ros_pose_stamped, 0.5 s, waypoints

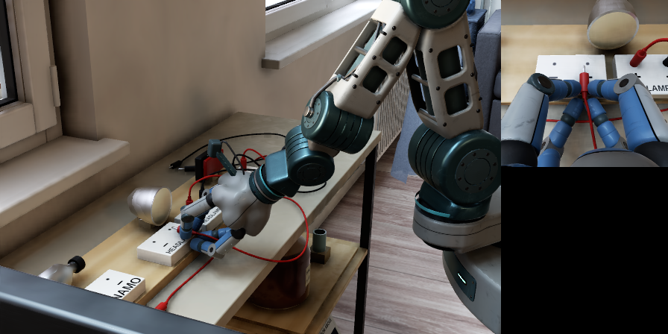R 605 22 45, 67 -31 -67, -73 -44 -53, 15, tips 0 -19 157, 19 0 158, 0 15 155, -15 0 155. Base. Camera 516 1042 576, 0 -93 -37, -100 0 0
pose: {position: {x: 0.6049, y: 0.0220, z: 0.0453}, orientation: {x: -0.748, y: 0.524, z: -0.400, w: 0.071}}
gripper: {position: 0.0146}
thumb: {thumb_x: 0.0000, thumb_y: -0.0190, thumb_z: 0.1571}
index: {index_x: 0.0190, index_y: 0.0000, index_z: 0.1576}
middle: {middle_x: 0.0000, middle_y: 0.0146, middle_z: 0.1551}
ring: {ring_x: -0.0147, ring_y: 0.0000, ring_z: 0.1553}
base: {forward: 0.0000, left: 0.0000, turn_left: 0.000}

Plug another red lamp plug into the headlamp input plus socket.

pose: {position: {x: 0.6049, y: 0.0215, z: 0.0602}, orientation: {x: -0.770, y: 0.518, z: -0.366, w: 0.069}}
gripper: {position: 0.0115}
thumb: {thumb_x: 0.0000, thumb_y: -0.0157, thumb_z: 0.1561}
index: {index_x: 0.0147, index_y: 0.0000, index_z: 0.1556}
middle: {middle_x: 0.0000, middle_y: 0.0137, middle_z: 0.1548}
ring: {ring_x: -0.0137, ring_y: 0.0000, ring_z: 0.1550}
